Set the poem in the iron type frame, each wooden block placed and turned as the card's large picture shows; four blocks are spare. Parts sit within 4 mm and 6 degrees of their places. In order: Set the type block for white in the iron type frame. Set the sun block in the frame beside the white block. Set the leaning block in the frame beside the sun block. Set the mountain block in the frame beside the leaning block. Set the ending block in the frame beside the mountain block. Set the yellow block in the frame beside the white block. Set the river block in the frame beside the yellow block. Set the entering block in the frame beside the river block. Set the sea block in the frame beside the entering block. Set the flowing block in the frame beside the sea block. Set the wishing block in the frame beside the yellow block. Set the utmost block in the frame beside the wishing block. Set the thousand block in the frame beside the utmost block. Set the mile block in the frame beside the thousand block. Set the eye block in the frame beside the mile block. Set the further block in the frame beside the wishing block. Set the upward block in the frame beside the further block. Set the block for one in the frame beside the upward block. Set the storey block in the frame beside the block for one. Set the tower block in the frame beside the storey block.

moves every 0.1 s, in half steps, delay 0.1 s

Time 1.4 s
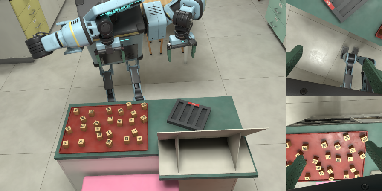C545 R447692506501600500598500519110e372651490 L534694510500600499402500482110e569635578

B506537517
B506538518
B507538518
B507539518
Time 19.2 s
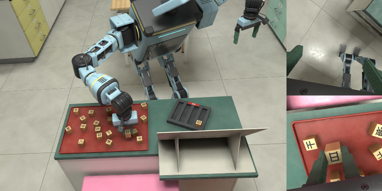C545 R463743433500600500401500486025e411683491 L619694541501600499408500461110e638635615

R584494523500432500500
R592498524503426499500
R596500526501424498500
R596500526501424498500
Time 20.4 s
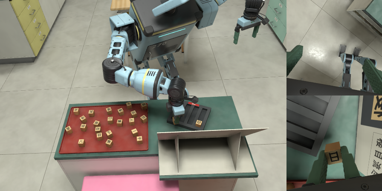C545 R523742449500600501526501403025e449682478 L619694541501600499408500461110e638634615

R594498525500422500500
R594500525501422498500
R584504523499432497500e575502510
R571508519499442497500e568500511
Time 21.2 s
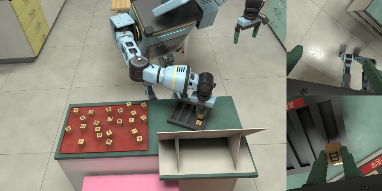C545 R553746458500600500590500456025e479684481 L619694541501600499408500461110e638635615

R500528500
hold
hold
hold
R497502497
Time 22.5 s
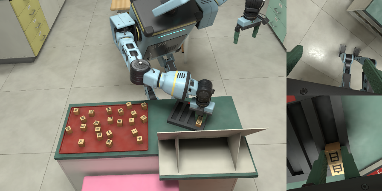C545 R552754456500600500590500457025e479689481 L619694541501600499408500461110e638635615

hold
hold
R500500500500500500510
R500500500500500500508
hold
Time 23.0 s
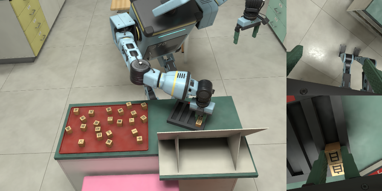C545 R552754456500600500590500457030e479689481 L619694541501600499408500461110e638635615

hold
R500498500
R500478500
R500454500500500500507
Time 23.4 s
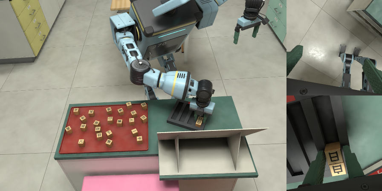C545 R552754456500600500590500457033e479689481 L619694541501600499408500461110e638635615

R488454501500502500500
R472468503
R443486505500504500500
R417496509500508500500
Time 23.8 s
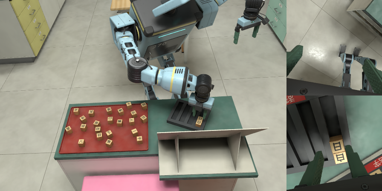C545 R549746457500600500590500456040e476685480 L619694541501600499408500461110e638635615

R393500509502510501500
R379500511502510501500
R370500511500510500500
R369500513500510500500e374492517
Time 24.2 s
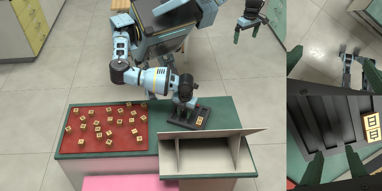C545 R528745459500600500587500450040e453684478 L619694541501600499408500461110e638635615

R371500514502510501500e378492528
R372500512502512501500e377498539
R370500511502512501500e384502548
R372500512502510501500
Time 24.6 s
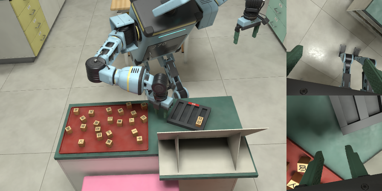C545 R500745461500600500582499443040e425683484 L619694541501600499408500461110e638635615

R370500511502510501500
R369502513502510501500
R372500512500510500500
R372500512499512502500
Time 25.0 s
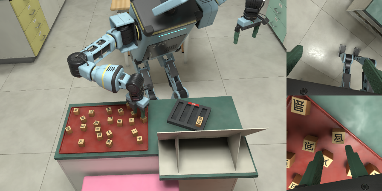C545 R471745464501600500578500437040e402684498 L619694541501600499408500461110e638634615

R373500513501512503500
R372500512502510501500
R372500512500510500500e443512593
R373500513500510500500e455514589
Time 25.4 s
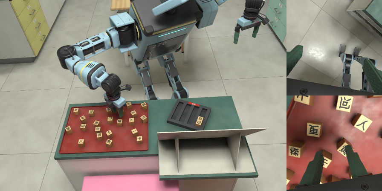C545 R443745466500600500572500431040e385686518 L619694541501600499408500461110e638634615

R372500512500510500500e465514583 Le500502500
R374502511499510502500
R386510510499510502500
R399514509502510501500
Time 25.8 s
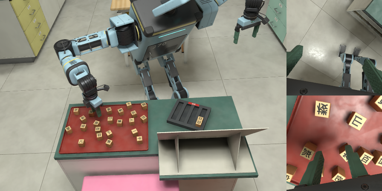C545 R415745469500600500567499426040e377689537 L619694541501600499408500461110e638635615

R427514506
R454514504499504502500
R479510502499502502500
R493504501
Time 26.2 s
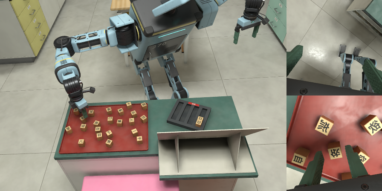C545 R399748470500600500563500422040e375689544 L619694541501600499408500461110e638635615

hold
hold
R500506496e500506496
R500512491e500506491
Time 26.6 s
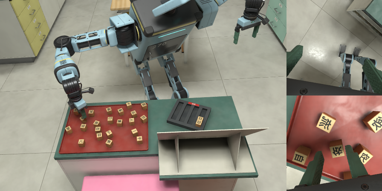C545 R398749471500600500563500422040e375689544 L619694541501600499408500461110e638635615

R498514490e500502491
R497514492500502500500e501498492
R498522495e499500493
R499528497e500500496
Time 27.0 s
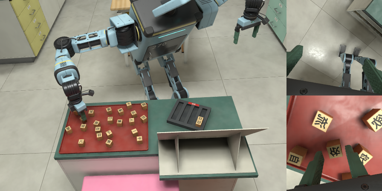C545 R397752469500600500562500422040e375689543 L619694541501600499408500461110e638635615

R498522499e499500497
R499510502500500500460e500500500
Re499500502
R500502500
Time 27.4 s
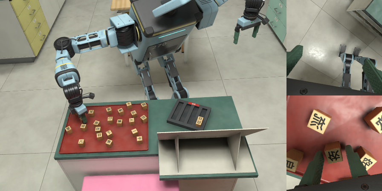C545 R397756468500600500562500422035e375689542 L619694541501600499408500461110e638635615

hold
R500498500
R500482500
R500462500
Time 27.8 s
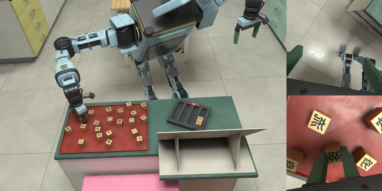C545 R397756469500600500562500422025e375689542 L619694541501600499408500461110e638635615

R500450500
R503448499
R516458498500498500500
R531472499500496500500
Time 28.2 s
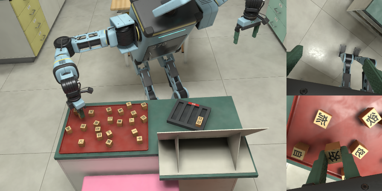C545 R398745468500600500562500422025e375689543 L619694541501600499408500461110e638635615

R561482497500494500500e506504476 Le502500501
R589490497500494500500
R613494494500492500500
R627500496501490498500
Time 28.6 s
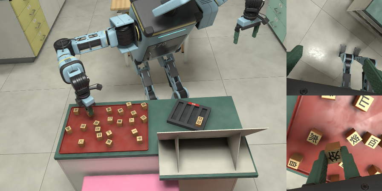C545 R413742468500600500566500424025e376689538 L619694541501600499408500461110e638635615

R633500497501488498500
R634500495500488500500
R632500494500490500500
R631500496500490500500e559486408
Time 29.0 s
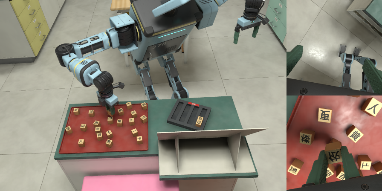C545 R441742467499600500572500430025e383687522 L619694541501600499408500461110e638635615

R633500497501490498500e571482407
R632500494501488498500
R632500494498488499500
R634498495498490499500
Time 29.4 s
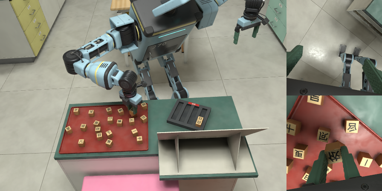C545 R470742466500600501577501436025e398684502 L619694541501600499408500461110e638635615

R631500496500490500500e607492428
R632500494500490500500e614486437
R632500494498488499500
R634500495499488497500
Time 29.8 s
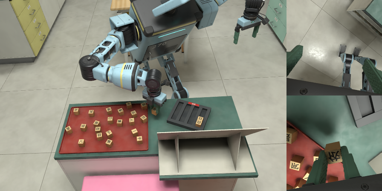C545 R499741465499600500582501443025e421682486 L619694540501600499408500461110e638635615

R631502496501490498500
R631500496498490499500
R632500494498488499500e630500489
R630500493498488499500e627498500
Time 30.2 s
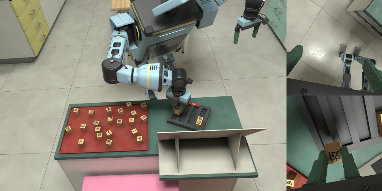C545 R528742464500600500586501449025e448682478 L619694540501600499408500461110e638635614

R617502494498490499500e619502510
R601506495498492499500
R572514497
R541520497499496497500
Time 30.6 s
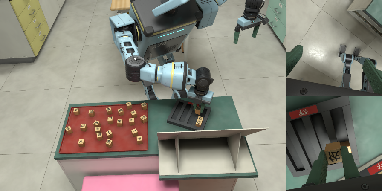C545 R552743464499600500590501456025e475683480 L619694541501600499408500461110e638635615

R515532496
R503540499
R500530500
hold
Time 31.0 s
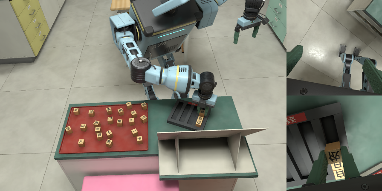C545 R556750464500600500590500457025e480687481 L619694541501600499408500461110e638635615

hold
R498500499
hold
hold
R498500499
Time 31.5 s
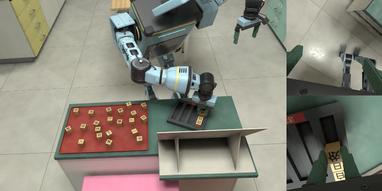C545 R556750463501600500590499457025e480688481 L619694541501600499408500461110e638635615

R497502497
R496506494
R498510495
R499512497
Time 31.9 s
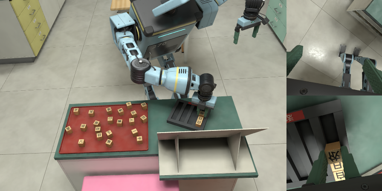C545 R555751463500600500590500457025e480688481 L619694541501600499408500461110e638635615

R500512500
R499512497
R499508497
R498504499
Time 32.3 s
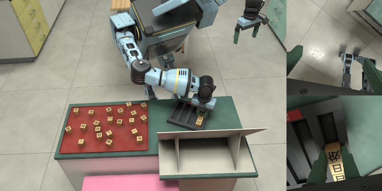C545 R555754462501600500590500457025e480689481 L619694541501600499408500461110e638635615

hold
hold
R500500500500500500510
R500500500500500500508
hold
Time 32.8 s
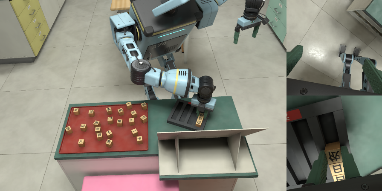C545 R555754462501600500590499457032e480690481 L619694541501600499408500461110e638635615

hold
R500498500
R501480498
R500456500500500500507
R491454500
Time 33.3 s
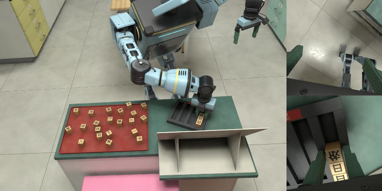C545 R555752462501600500590500457033e480689481 L619694541501600499408500461110e638635615

R475470502500498500500
R449486501500494500500
R422496502500490500500
R399500505502488501500
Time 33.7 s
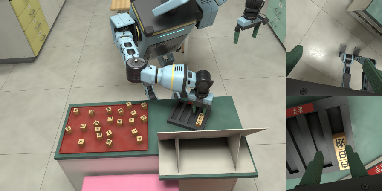C545 R549745462501600500591499459040e473685479 L619694541501600499408500461110e638635615

R386500505502486501500
R379500505502486501500e383488502
R377500506502486501500
R379498507502486501500
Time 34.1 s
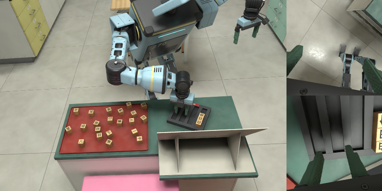C545 R525745463501600500595499468040e449684478 L619694541501600499408500461110e638635615

R377500506502486501500
R377500506502486501500
R379500505501486503500
R378500504499486502500
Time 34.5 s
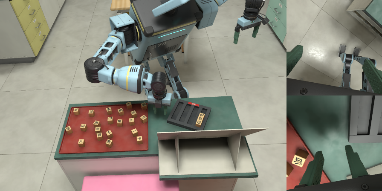C545 R499745464501600500598499478040e424684484 L619694541501600499408500461110e638635615

R379500507500486500500
R379500507502486501500e404500571
R378500504502486501500e416502574
R379502505502486501500e421502578
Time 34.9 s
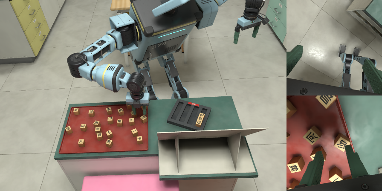C545 R472745465500600500599500489040e402685498 L619694541501600499408500461110e638635615

R379504505500486500500
R390506505500488500500
R404510505501490503500
R428514503501492503500
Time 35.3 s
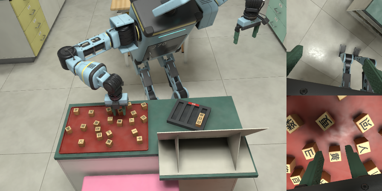C545 R446746466501600500600499499040e386686516 L619694541501600499408500461110e638635615

R455516502500494500500
R478512501
hold
hold
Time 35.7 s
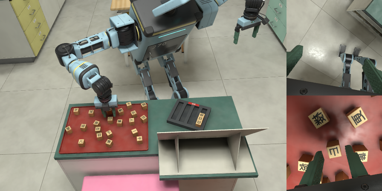C545 R435749467500600500600500503040e382687523 L619694541501600499408500461110e638635615

hold
hold
R501512494
R499524487
R498530490
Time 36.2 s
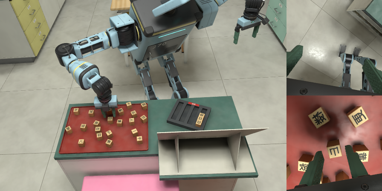C545 R435750466500600500600500503040e382687523 L619694541501600499408500461110e638635615

R499528497
R500520500
R502512501499500502460
hold
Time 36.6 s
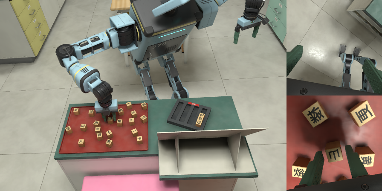C545 R435755465500600500600500503040e383688521 L619694541501600499408500461110e638635615

R500502500500500500500
hold
R498496499
R500480500
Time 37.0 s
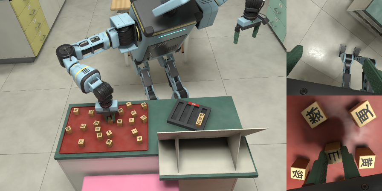C545 R435756465500600500600500503025e383688521 L619694541501600499408500461110e638635615

R500462500
R502452501
R504448500
R513458499500502500500
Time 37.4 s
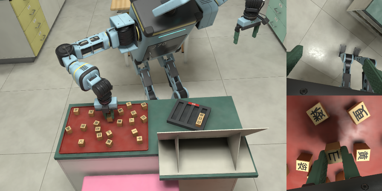C545 R435749465500600500600500503025e383687522 L619694541501600499408500461110e638635615

R530472501500504500500
R558484502500506500500
R585490501500508500500
R607494502500512500500e547488429
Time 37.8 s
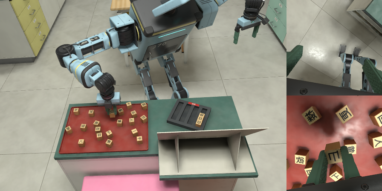C545 R442742465500600500600500500025e385686518 L619694541501600499408500461110e638635615

R619498503500514500500e561486422
R625500504500514500500e574488419
R625502504500514500500e581490423
R626500502500514500500e590490427
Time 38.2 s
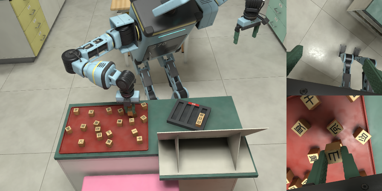C545 R467742466499600500600501491025e398684502 L619694541501600499408500461110e638635615

R625500504500514500500e599492433
R627502505499514497500e602496441
R625502504499514497500e606496449
R624498503500514500500
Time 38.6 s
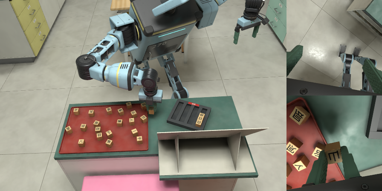C545 R495742467500600500598500480025e420682486 L619694540501600499408500461110e638635615

R626496502498514499500
R625504504498514499500
R624500503498514499500
R625500504498514499500e625498495
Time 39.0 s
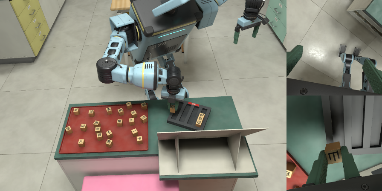C545 R522742468499600500595501470025e445682478 L619694541501600499408500461110e638635615

R624500503498514499500e623498505
R613504503498512499500e612500514
R596508502499510497500
R568512500499506497500
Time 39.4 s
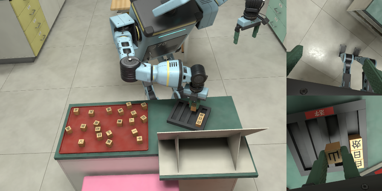C545 R548742469499600500592501460025e472682479 L619694541501600499408500461110e638635615

R538520499500504500500
R516532498
R503542497
R498530499
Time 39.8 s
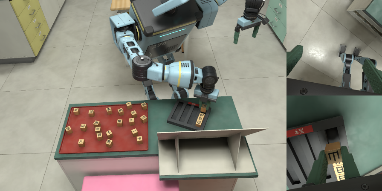C545 R559746469499600500590501457025e483685482 L619694541501600499408500461110e638635615

R498510499
hold
hold
hold
R497502497
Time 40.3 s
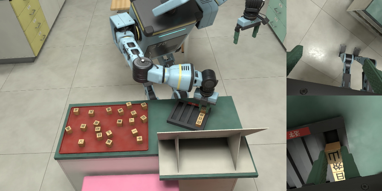C545 R559750469500600500590500457025e483687482 L619694541501600499408500461110e638635615

R498506495
R497510497
R498510499
R498512499
